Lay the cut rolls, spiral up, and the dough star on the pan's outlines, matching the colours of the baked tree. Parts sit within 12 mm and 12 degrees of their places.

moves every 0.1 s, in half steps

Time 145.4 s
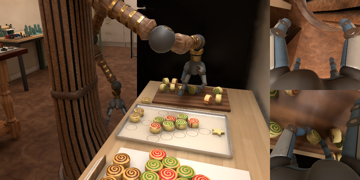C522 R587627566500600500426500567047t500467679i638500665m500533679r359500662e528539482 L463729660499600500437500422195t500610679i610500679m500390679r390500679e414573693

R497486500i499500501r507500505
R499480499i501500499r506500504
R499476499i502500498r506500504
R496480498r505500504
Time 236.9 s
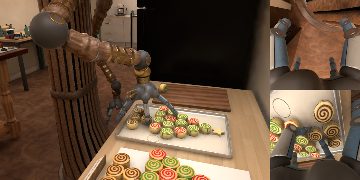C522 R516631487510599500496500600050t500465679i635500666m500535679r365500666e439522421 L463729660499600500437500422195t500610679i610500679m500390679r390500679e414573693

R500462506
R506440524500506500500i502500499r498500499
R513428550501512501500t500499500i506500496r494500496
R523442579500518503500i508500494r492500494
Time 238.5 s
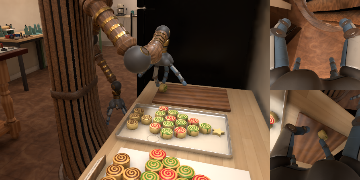C522 R540615565500600498556501583054t500463679i646500657m500537679r354500658e504556467 L463729660499600500437500422195t500610679i610500679m500390679r390500679e414573693

R518498559503514500500e540500547
R512498543504510499500
R508498530503506497500
R505498517501504499500
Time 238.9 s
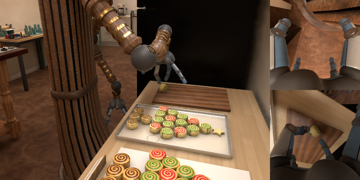C522 R543615574500600499562501579054t500463679i646500658m500537679r354500658e510557476 L463729660499600500437500422195t500610679i610500679m500390679r390500679e414573693

R501500510
R501500504
hold
hold
hold
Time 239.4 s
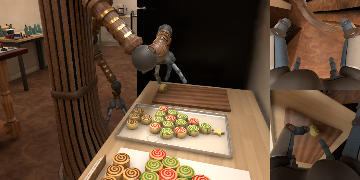C522 R543615575500600499562500578054t500463679i646500658m500537679r354500658e511558478 L463729660499600500437500422195t500610679i610500679m500390679r390500679e414573693

hold
R497512497501502499500t500498500m500502500
R497528497
R497538497500502500500
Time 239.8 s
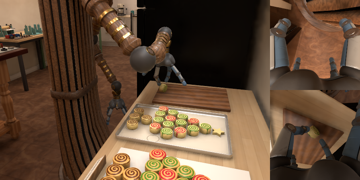C522 R543620575500600500563500578057t500461679i646500658m500538679r354500658e509559477 L463729660499600500437500422195t500610679i610500679m500390679r390500679e414573693

R497542497
R497536500
R499526499
R497514500
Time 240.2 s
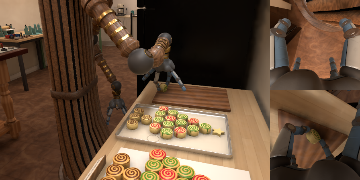C522 R543627575500600500563500577058t500461679i646500658m500539679r354500658e507561478 L463729660499600500437500422195t500610679i610500679m500390679r390500679e414573693

R497506500
hold
R497500497
hold
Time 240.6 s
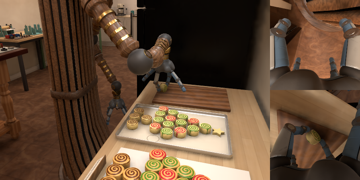C522 R543628575500600500563500577058t500461679i646500658m500539679r354500658e506562478 L463729660499600500437500422195t500610679i610500679m500390679r390500679e414573693

hold
Rt500503500m500497500
Rt500505500m500495500
Rt500505500m500495500
Rt500505500m500494500
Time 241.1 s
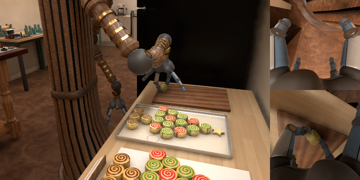C522 R543628575500600500563500577049t500466679i646500658m500534679r354500658e506562478 L463729660499600500437500422195t500610679i610500679m500390679r390500679e414573693

Rt500501500m500498500
Rt500503499i498500502m500495498r502500502
R497498500t500503498i493500506r505500505
R497492500t500505498i492500506m500494497r507500506
R499484499i492500506m500495498r508500506
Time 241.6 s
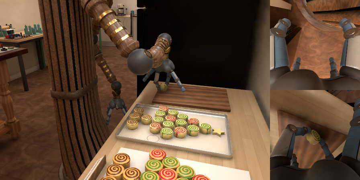C522 R543626575500600500563500577046t500467679i638500664m500533679r361500664e507561477 L463729660499600500437500422195t500610679i610500679m500390679r390500679e414573693

R499476499i493500505r504500503
R497476500i495500504r505500504
R497484500i495500503r505500504
hold
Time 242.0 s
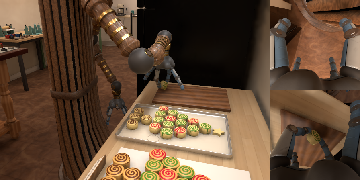C522 R543623575500600500563500577046t500467679i632500668m500533679r366500667e507561477 L463729660499600500437500422195t500610679i610500679m500390679r390500679e414573693

Ri498500501m500495498r502500501
hold
R497500500500502500500
R492498491500512500500t500502499r501500500e493504493
R484498482500524500500i501500500m500496499r501500500e478512487
